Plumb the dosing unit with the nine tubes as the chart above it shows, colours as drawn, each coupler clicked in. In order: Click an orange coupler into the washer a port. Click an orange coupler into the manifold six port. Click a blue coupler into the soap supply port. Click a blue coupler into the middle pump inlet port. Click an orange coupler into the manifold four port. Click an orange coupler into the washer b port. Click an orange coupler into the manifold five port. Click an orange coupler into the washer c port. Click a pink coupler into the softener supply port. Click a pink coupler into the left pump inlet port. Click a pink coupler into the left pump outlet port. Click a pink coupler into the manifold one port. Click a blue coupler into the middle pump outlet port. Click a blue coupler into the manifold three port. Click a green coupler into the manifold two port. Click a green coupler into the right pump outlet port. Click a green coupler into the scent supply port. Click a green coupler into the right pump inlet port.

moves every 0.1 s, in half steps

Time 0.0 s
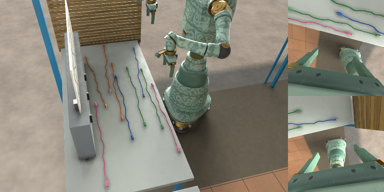C545 R521725670500600500474500597110e522658741 L547744549499600500473499596110e619699540

hold
hold
L494498501499500502500
L485498504498502506500
L474496509497504510500
R502498501 L466492510497504515500e489502502
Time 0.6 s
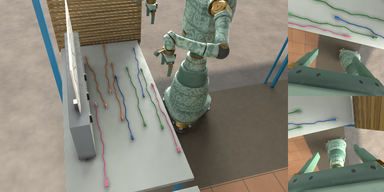C545 R521725670500600500474500597110e522658741 L543744550494600499475499597110e618700541

L455488512496506519500e486500502
L444486514493508524500e482504504
L432480516492510529500e478506507
L424474520490514532500e478504507
L417464520486516537500e475504507
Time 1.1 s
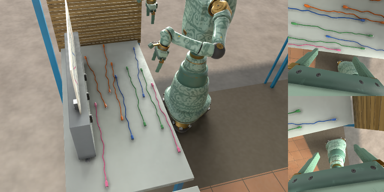C545 R521725670500600500474500597110e522657741 L525738555468595493485502599110e612700542

L412456521484518540500e475504507
L407446520480520545500e475502507
L407432517476524547500e477498505
L409422514468526548500e477494505
L413412512460528550500e479492505
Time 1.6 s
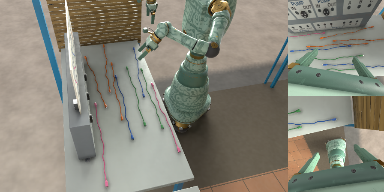C545 R521725670500600500474500597110e522658741 L500721559431570484502523597110e605700544

L423406509452528550500e483488503
L432400503443530545500e487484501
L441396500434530544500e492480497
L454398502425530543500e496478495
L465398507416530538500e503476492
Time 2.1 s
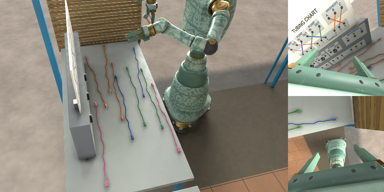C545 R521725670500600500474500597110e522658741 L483694560405524480506576564110e601696544

L476402517411530535500e502474494
L484412533405530533500e505474493
L491426550400532530500e501476496
L496442571397534527500e501474496
L501460589394538525500e497474498
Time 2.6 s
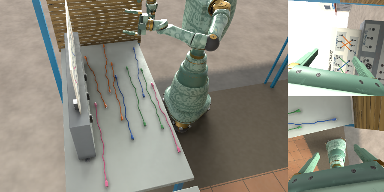C545 R521725670500600500474500597110e522657741 L480674574401487507486596477110e601688542

L506484605392542521500e493474500
L514510615390544520500e489474502
L520536617388548519500
L526560612386552515500
L530582595384552511500
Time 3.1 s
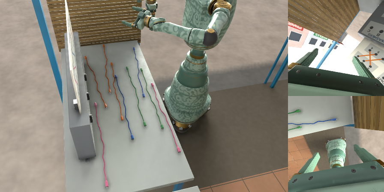C545 R521725670500600500474500597110e522657741 L485683604418507556447527419110e597681544

L535598572385552509500
L537606538386552505500e472464515
L535604506391550501500e474464516
L533596474395546496500e476462517
L530580448400540492500e477456518
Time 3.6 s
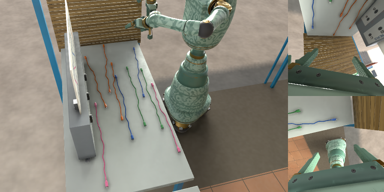C545 R521725670500600500474500597110e522658741 L493708609442561554419460458110e590670548

L527562428405536489500e476460520
L523542416410530488500e478462521
L519524408417524485500e482458522
L518506402423520484500e485458521
L517488407430514485500e489462519
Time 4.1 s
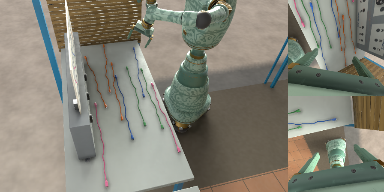C545 R521725670500600500474500597110e522658741 L499718582461592496410463522110e585660553

L516474416437510485500e488464521
L516466423444506485500e489470519
L513462430450502487500e493472517
L511460439457500489500e493474517
L512462452465500490500e495478514
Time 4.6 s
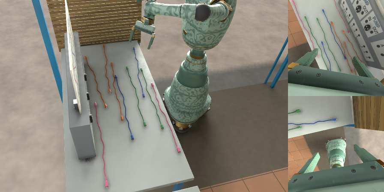C545 R521725670500600500474500597110e522658741 L503708562471584454408489538110e583652557

L512466462471498492500e497482510
L511470471477496494500e495486511
L508478479483498496500e497490508
L505486486490498497500e495494507
L502492494
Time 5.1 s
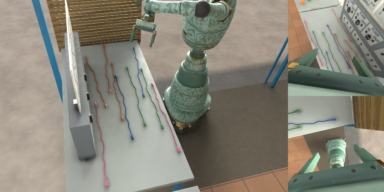C545 R521725670500600500474500597110e522658741 L505702556476577441407500537110e583648559

L501496498498500499500
hold
hold
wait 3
L503498502
hold
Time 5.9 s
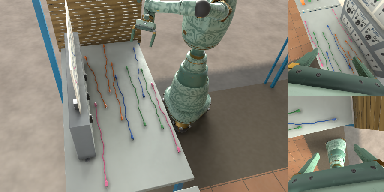C545 R521725670500600500474500597110e522658741 L505702556476577440407500537110e583648559

hold
hold
R500502500 L500504500
R500514500e498512499 L500514500e499508502
R500528500e496526499 L500528500e498516503
R500542500e493540500 L499542502e496528502
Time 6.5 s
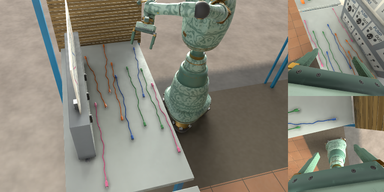C545 R521728670500600500474500597110e522661741 L505706556476577440407500537110e582650560

R500550500e490546500 L497550500e493536500
R500554500e488548499 L500556500e492538497
R500544500e491540499 L500544500e494532498
R502536501e491536499 L502536501e497530498
R502538501e490540500 L503540502e497532498
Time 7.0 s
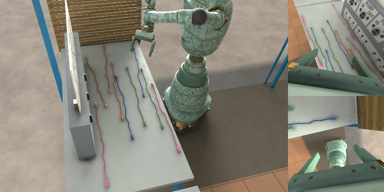C545 R521743670500600500474500597110e519672740 L505721556476577440407500537110e581659559

R500540500e488542499 L500540500e495534497
R500536500e490538500 L500534500e495532497
R502534501e490536500 L503534500e498530496
R503534502e490538500 L504534501e497528498
R502528501e490534500 L502526501e498524499
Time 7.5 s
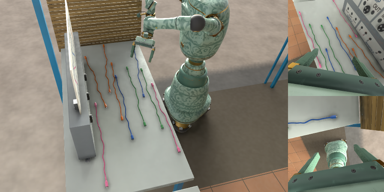C545 R521753670500600499474500597110e516683741 L505730556476577440407500537110e580668558

R502516501e493522500 L500512500e502514501
Re497506500 L500504500e504502501
hold
hold
hold
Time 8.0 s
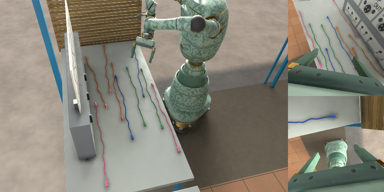C545 R521754670500600500474500597110e516686741 L505731556476577440407500537110e580669558

hold
B500502499
B500510497
B499520494
B499531491
B498539489
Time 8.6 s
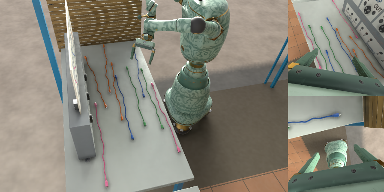C545 R522754666500600499475501597110e519686735 L505731553476577440408500538110e581669551

B498545486
B498550484
B499552483
B499552484
B498548486
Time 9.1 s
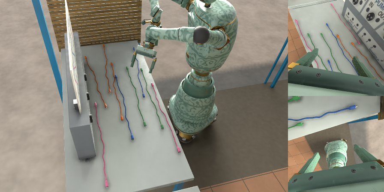C545 R530754643500600500481500598110e530686715 L506732531472577442410500544110e581669528

B498544487
B499537488
B499528491
B499518495
B500508498
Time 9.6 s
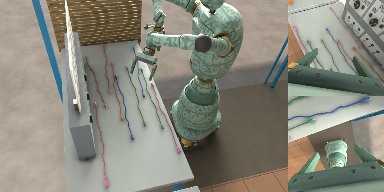C545 R534754629500600500485500599110e537686701 L505732518470577444412500548110e581669512

hold
hold
hold
hold
R498496503500504503493 L506498499500498500493
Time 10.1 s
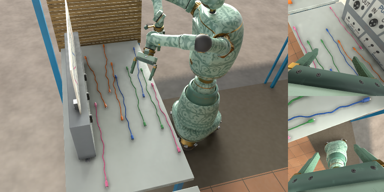C545 R534754630500600500485500599110e537686700 L505732518470577444412500548110e581669512

R490494507504510505486 L510498503500494500486
R484490513506518509500 L518498503500488500500
R477486515506524512493 L523500499500486500493e500500500
R474484519508528513500 L527500500500484500500e500500500
R472482519510530514493 L529500501500482500493e500496503
